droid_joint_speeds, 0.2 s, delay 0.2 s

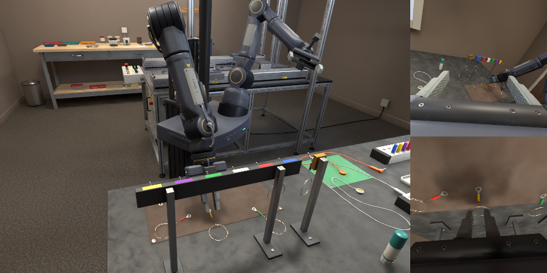R joints 50 18 7 122 -132 11 114, 385 -500 43, 46 -31 -83, 56 83 0, 20. L joints 2 1 -4 122 79 64 74, 402 73 356, 35 -94 -7, -88 -35 32, 110. Torso joints 523. Camera 671 -926 525, -53 72 -46, 80 60 2

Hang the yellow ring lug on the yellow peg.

[0.08, 0.04, 0.11, 0.02, -0.08, 0.10, 0.11, 0.82, 0.00, 0.00, 0.00, 0.00, 0.00, 0.00, 0.00, 0.00, 0.000]
